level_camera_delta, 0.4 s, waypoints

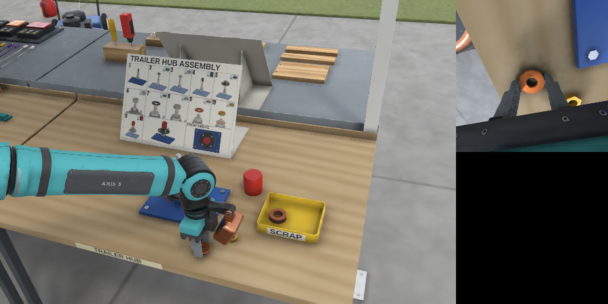R -116 843 764, 0 100 0, 35 0 94, 40. Base. Camera 863, -3 59 81, 100 6 0

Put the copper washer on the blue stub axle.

R495412517500462499491 B500500500
